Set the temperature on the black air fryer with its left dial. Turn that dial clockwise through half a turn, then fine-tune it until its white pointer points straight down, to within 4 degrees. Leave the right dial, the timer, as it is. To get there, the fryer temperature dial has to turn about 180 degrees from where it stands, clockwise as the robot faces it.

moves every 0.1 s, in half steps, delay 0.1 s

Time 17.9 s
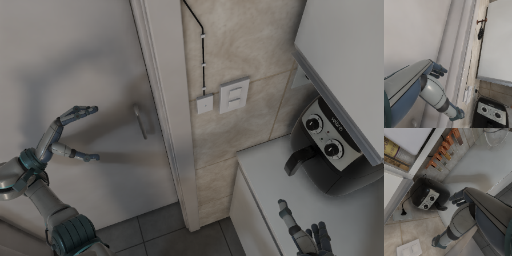C558 R548654295499531595574564480093t515490622i521603619m504605623r487605619l472601598e535691201 L434655347595527517497561421093t515510622i521397619m504395623r487394619l472398598e355734352

hold
R500494500 L500494500
R500480500e500480500 L500480500e500480500
R500464500e501464498 L500464500e500464500
R500456500e500456500 L500456500e500456500
R501458498e499458502 L498458499e500458500
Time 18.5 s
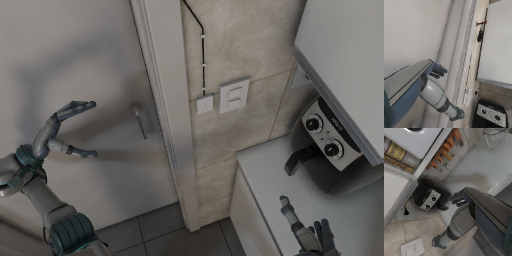C558 R548647295499531595574564480093t515490622i521603619m504605623r487605619l472601598e535684201 L434649348595527517497561421093t515510622i521397619m504395623r487394619l472398598e355727352

R500464500e501464498 L500464500e499464497
R500480500e502476496 L502480501e499480497
R500496500
L500500500
hold
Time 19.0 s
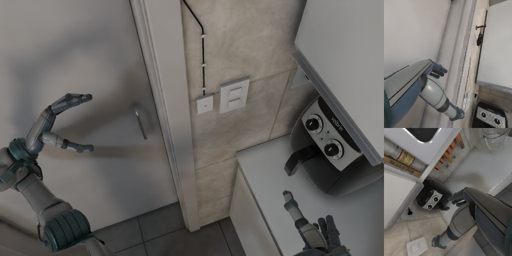C558 R548642295499531595574565480093t515490622i521603619m504605623r487605619l472601598e535679201 L434644347595527517497561421093t515510622i521397619m504395623r487394619l472398598e355722352

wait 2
Lm500502500
Li498500500m500520500r500511503l500503501
Li496500500m500543492r500534501l501519506
Li495500499m502559473r502562482l505547501
Lm502546468r503561461l509562479
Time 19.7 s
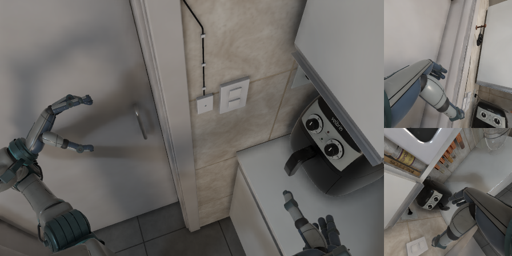C558 R548642295499531595574564480093t515490622i521603619m504605623r487605619l472601598e535679201 L434644347595527517497561421084t515510622i519397619m504425621r487416623l472409603e355722352

Lm502525477r504538463l509549470
Lm501508490r502514474l506524472
Lm500505492r501504489l502506489
Lt500498500i500502501r501502493l502501493
L504500500499508502500t500488500i499511503m500502495
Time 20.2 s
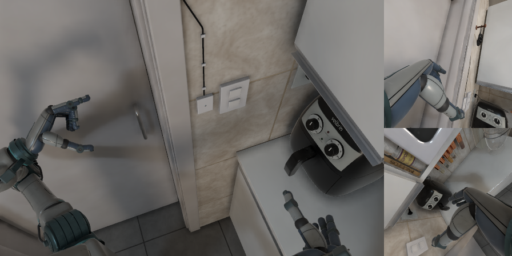C558 R548642295499531595574564480093t515490622i521603619m504605623r487605619l472601598e535679201 L434644347595527517497561421065t515510622i516397619m506463590r491468581l481467575e355722352

L513502501495518507500t500488500e492502492
L524506499493530510500t500489500i499511503l501500499
L535510495493544512500t500488500i500511502
L551514487493558512500t500493500i500506501
L567518481492570509500t500501500i500501500
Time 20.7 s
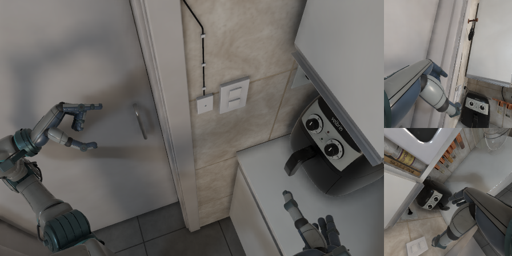C558 R548642294499531595574564480093t515490622i521603619m504605623r487605619l472602598e535679201 L440646346593535490471556423040t515494622i515412622m506464587r492469578l482467571e355723352

L587522474489576504500t500500499i500503500
L600528469486572496500t500499500
L608534470482560492500
L611538474476546490500t500497500
L613542479470530489500t500499500
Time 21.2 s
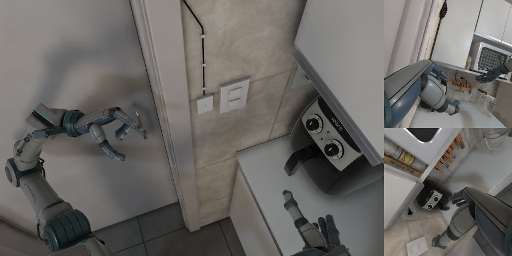C558 R548642295499531595574564480093t515490622i521603619m504605623r487605619l472601598e535679201 L465653337569530434429549449037t515492622i515416623m506464587r492469578l482467571e359718356

L612546483465516491500t500498500
L611550489460506496500
L610550493455498498500
L608550501450490500500
L609552510446486503500
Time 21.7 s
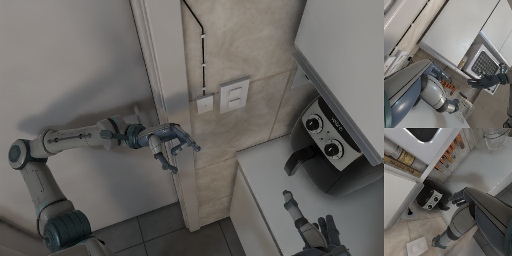C558 R548642295499531595574564480093t515490622i521603619m504605623r487605619l472601598e535679201 L495664334563499422427533440034t515490622i515416623m506464587r492469578l482467571e369704364

L607552520447480506500
L607554530449476508500
L602554535450472511500e597414511
L599552538451470512500
L597552544457464514500
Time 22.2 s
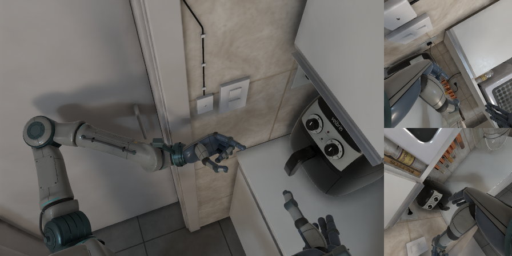C558 R548642295499531595574564480093t515490622i521603619m504605623r487605619l472601598e535679201 L523676342577471444440495420034t515489622i515416623m506464587r492469578l482467571e393684369

L590552543465462515500
L589554547469460517500
L585556550472458520500
L582554553476454525500
L580552556480450526500
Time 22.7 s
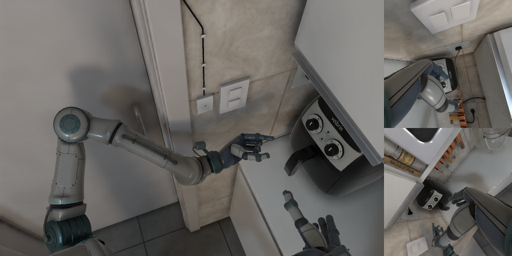C558 R548642295499531595574564480093t515490622i521603619m504605623r487605619l472601598e535679201 L548691356595472484474462411034t515489622i515416623m506464587r492469578l482467571e422671362

L581550559480448531500
L584548558480448537500e618502437
L574542551478458536500
L561536541478472530500
L544526534481482520500
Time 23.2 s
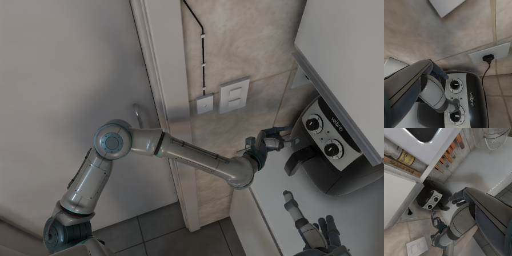C558 R548642294499531595574565480093t515490622i521603619m504605623r487605619l472601598e535679201 L568705373596502528525447419034t515489622i515416623m506464587r492469578l482467571e449673348

L528518527486490513500
L513510516490496509500
L507502505
hold
L501500498
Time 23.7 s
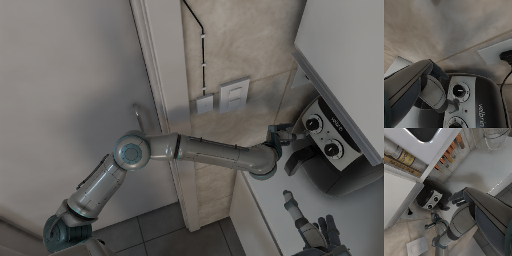C558 R548642295499531595574564480093t515490622i521603619m504605623r487605619l472601598e535679201 L573709379593514533535442427034t515489622i515416623m506464587r492469578l482467571e455677346

hold
L508502506
L521504511
L533508514
L539508517
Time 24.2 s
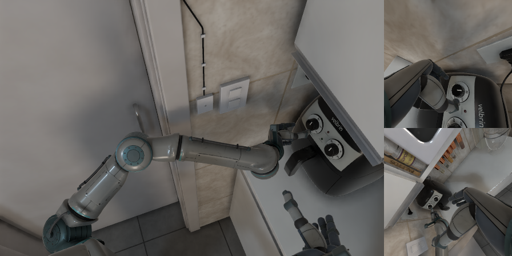C558 R548642295499531595574564480093t515490622i521603619m504605623r487605619l472601598e535679201 L576709380593514533535442427034t515489622i515416623m506464587r492469578l482467571e458680345

L538508514
L530506511
L520504509
L511502505
L506500502
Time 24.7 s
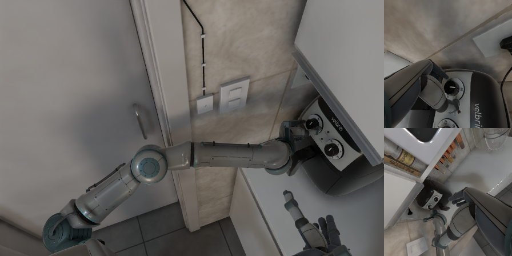C558 R548642295499531595574564480093t515490622i521603619m504605623r487605619l472601598e535679201 L584711383593515533535442427034t515489622i515416623m506464587r492469578l482467571e465687340

L502500501
hold
hold
Lt500499500i500506500
Lt500489500i500516500
Li500516500
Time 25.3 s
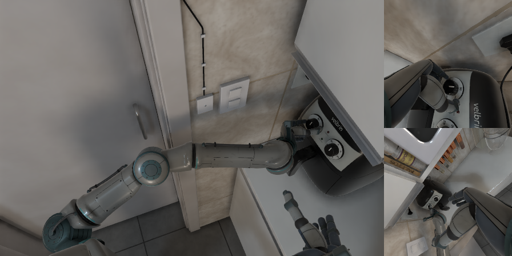C558 R548642295499531595574564480093t515490622i521603619m504605623r487605619l472602598e535679201 L585712384593514533535442427032t515489622i515419623m506464587r492469578l482467571e465688340

Lt500490500i500512500
Li500497500
Lt500496500
Lt500496500
hold
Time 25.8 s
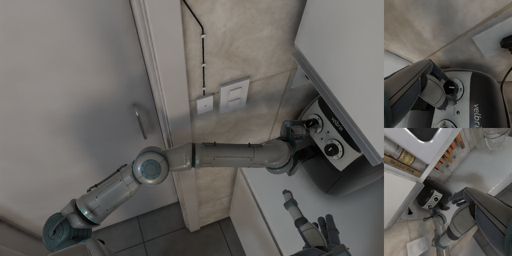C558 R548642295499531595574564480093t515490622i521603619m504605623r487605619l472601598e535679201 L585711384593514533535442427017t515477622i515425623m506464587r492469578l482467571e465688340

Lt500495500
Lt500498499i500504500
Lt500493498i500509499m500501497r500501497l501501498
Li500509499m500502496r500501496l501501496
L500500500502498501500t501491498i501509499m500502496r500501496l502501496
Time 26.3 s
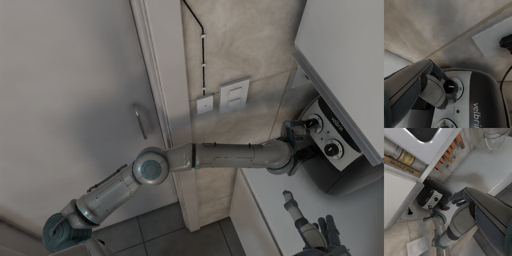C558 R548642295499531595574564480093t515490622i521603619m504605623r487605619l472601598e535679201 L585711384593514533535442427014t515474622i515427623m506465584r492469576l482468569e465688340

L500500500506502502500m501502496r500501496l502501496
L500500500513506506500m501502496r500501496l502500496
L499500502521508511500t500492498m500501496r500501496l501501496
L499500502528512516500m500501496r500501496l501501496
L499500502537516520500m500501496r500501496l501500497
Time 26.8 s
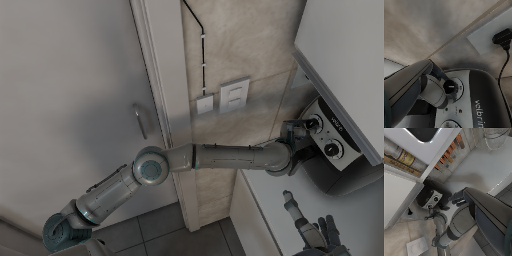C558 R548642294499531595574564480093t515490622i521603619m504605623r487605619l472601598e535679201 L585711383594517530534456417012t516474622i515427623m507467579r492471571l483470562e465686340

L499498502544518525500m500501496r500501496
L498498504549518528500
L501498503551518528500m500500497r499500497l500500499
L499498502551518528500
L499498502549516528500
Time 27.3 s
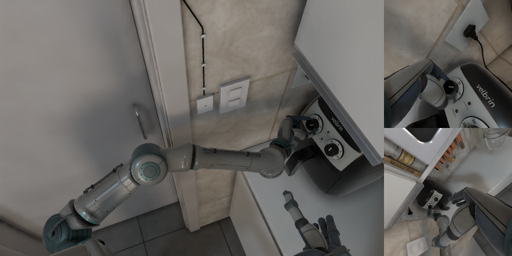C558 R548642294499531595574565480093t515490622i521603619m504605623r487605619l472601598e535679201 L585711383593529524524505403012t515475622i515427623m507468574r492471567l483469559e464683339

L499498502549516528500
L499498502549516528500m500500499r500499498
L499498502549514528500
L499498502551512528500
L500500500552512527500
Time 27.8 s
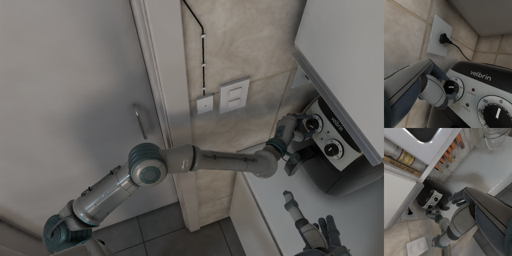C558 R548642294499531595574565480093t515490622i521603619m504605623r487605619l472601598e535679201 L585711383587541529503554416013t516475622i516428623m507468573r492471566l483469559e464680337

L500500500552512527500
L499500502552512527500
L499500502552512527500
L500500500553512525500
L500500500553510523500
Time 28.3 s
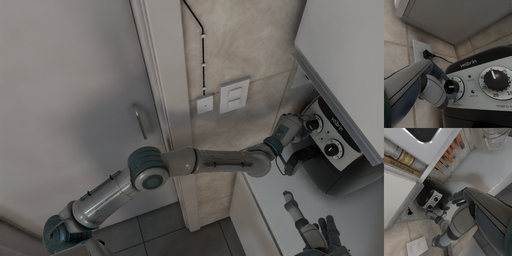C558 R548642294499531595574565480093t515490622i521603619m504605623r487605619l472601598e535679201 L585711383580544541477585452013t517475622i516428623m507468573r492471566l483469559e465678333

L499500502553510523500
L499502502553510523500t497491498r500500498
L499502502553510523500e503504497
L500502500556510522500e499506508
L499504502557510520500
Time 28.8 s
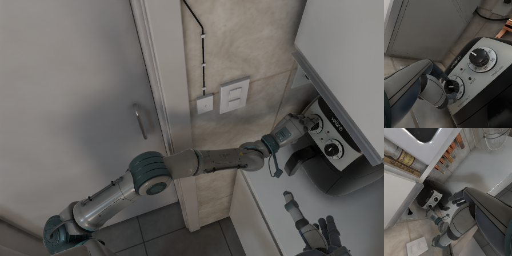C558 R548642294499531595574565480093t515490622i521603619m504605623r487605619l472601598e535679201 L585711383575536555456590502012t516475622i516427623m507468573r492471566l483470559e466678331

L498504504555512519500e500506504
L499504502555512519500e496506514
L499502502555512519500
L498502504549510517500
L498502504542510514500
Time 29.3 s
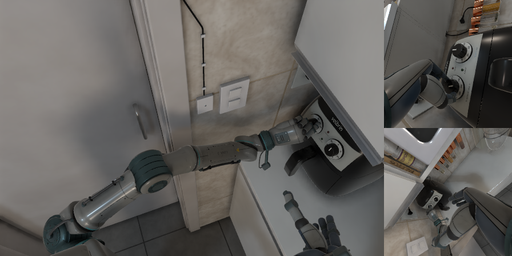C558 R548642295499531595574564480093t515490622i521603619m504605623r487605619l472602598e535679201 L585711383576519562444567548012t516474622i516426623m507468573r492471566l483470559e466680332

L498502504533508510500
L500502504524506506500
L501502503514504504500
hold
L501500503
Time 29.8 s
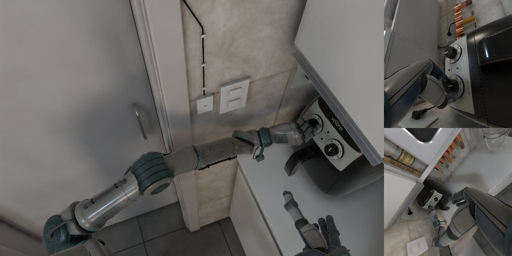C558 R548642294499531595574564480093t515490622i521603619m504605623r487605619l472602598e535679201 L585712383578511561443553563011t515473622i515426623m507468573r492471566l483470559e467681331

hold
hold
L499500502504500502500e496498509
L499500502514502504500e491498516
L501502503515504504500
L501502503512504503500
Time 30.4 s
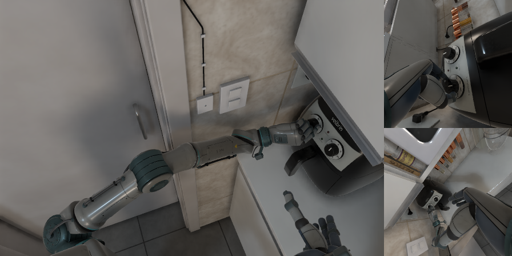C558 R548642294499531595574564480093t515490622i521603619m504605623r487605619l472602598e535679201 L585712383579508561443546568011t515473622i515425623m507468573r492471566l483470559e466681333

L501500503508502501500
hold
hold
L499500502t499495498
L497500501t499498500i500504500r500500499
Lt500501500i500499500r500500501
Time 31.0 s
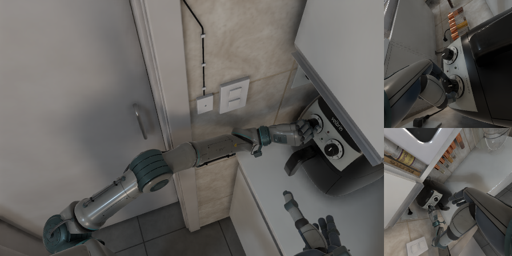C558 R548642294499531595574565480093t515490622i521603619m504605623r487605619l472601598e535679201 L585712383580506560444543571011t515473622i515425623m507468573r492471566l483470559e466681333

L494498498t500503500i500498500r499500500
L488496493t500505500i500496500r500500499
L478494484t500516500i500488499m500499505r500500503l500500502
L463494473t500524500i500480497m500498509l500499505
L450492464t500521500i500486498m500498510l500500505e467442490
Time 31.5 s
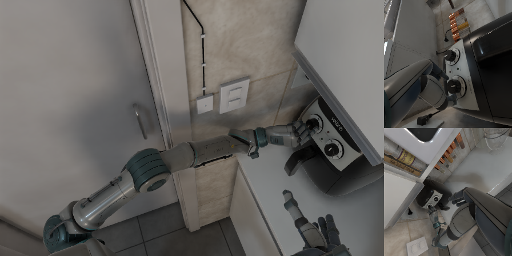C558 R548642295499531595574564480093t515490622i521603619m504605623r487605619l472601598e535679201 L580711380580506560444543570032t515487622i515412622m507467577r492471569l483469561e464675331

L442492453m499497508r499500503l500499509e458438497
L438494447m499498506r499499503l500499507e460440483
L441496444r499499503e467448471
L446498444t500501500r500499503l500498504
L452500449r500499503l500499502
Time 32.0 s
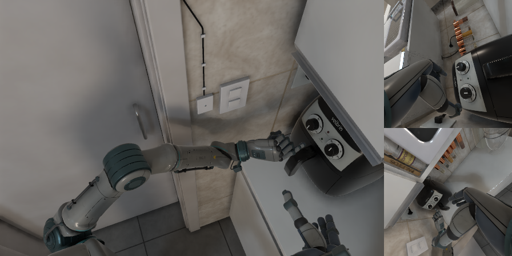C558 R548642295499531595574564480093t515490622i521603619m504605623r487605619l472601598e535679201 L564709366579506560443543570050t515499622i515405621m506464586r492469575l482469568e454660325

L461500459r500499503l500499502
L471500470
L484500482
L493500491l501500501
hold
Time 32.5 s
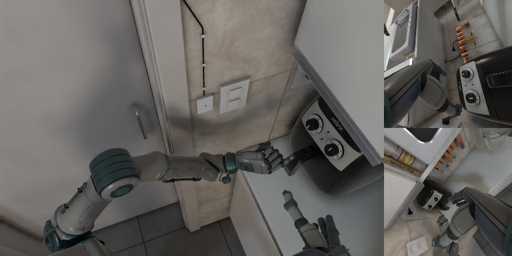C558 R548642295499531595574564480093t515490622i521603619m504605623r487605619l472601598e535679201 L557709359579506560443543570050t515500622i515405621m506464586r492469578l481468570e451655320

hold
hold
hold
hold
hold
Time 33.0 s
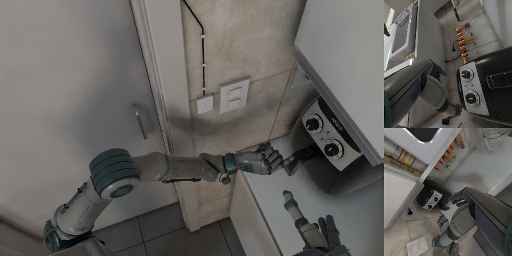C558 R548642295499531595574564480093t515490622i521603619m504605623r487605619l472602598e535679201 L557710359580506560443543570050t515500622i515405621m506464586r492468578l482468571e451655320

hold
hold
hold
hold
hold
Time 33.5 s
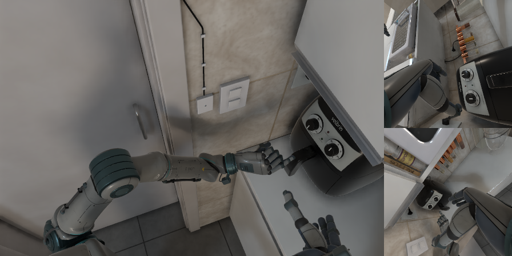C558 R548642295499531595574564480093t515490622i521603619m504605623r487605619l472602598e535679201 L557710359580506560443543570050t515500622i515405621m506464586r492468578l482468571e451655320

done
